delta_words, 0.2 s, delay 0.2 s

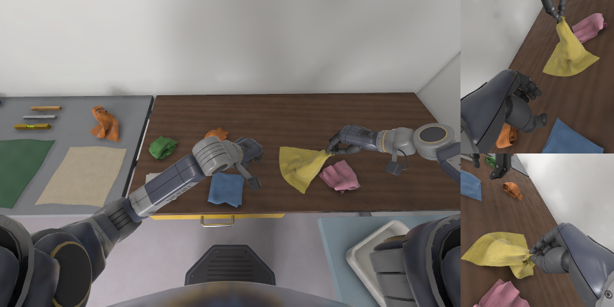R 346 530 346, -15 98 14, -73 -20 66, 0, tips 15 47 123, 23 58 127, 5 45 122, -13 47 122, -28 49 109. L 66 540 302, 8 99 9, -70 12 -70, 36, tips 15 -22 124, 21 -72 125, 4 -72 125, -12 -73 122, -28 -74 109. Base. Head 0 57. Camera 1470, 0 84 54, 100 0 0

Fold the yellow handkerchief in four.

R right 6 down 17 away 14 ccw 3t505534479i496474488m500496498r500500500l500500500 L right 38 down 16 near 16 tipnear 2 ccw 6 tipleft 2t500500500i500500500m500500500r500500500l500500500 B500500500
